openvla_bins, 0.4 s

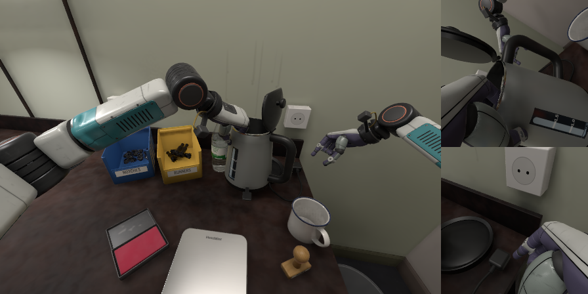R 347 35 592, -55 79 28, -6 -37 93, 32, tips 15 12 122, 15 83 123, 6 36 87, -8 31 78, -18 32 71. L 38 -19 503, 0 58 81, -97 21 -15, 1, tips 15 -37 122, 20 -53 120, 2 -53 122, -12 -58 119, -27 -68 108. Camera 444, 0 -86 -51

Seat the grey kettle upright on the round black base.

128 128 128 128 128 128 90 128 128 128 128 128 128 128 128 128 128 128 128 128 128 128 158 102 172 127 167 154 0 128 128 128 128 128 128 129 129 128 128 128 128 128 129 127
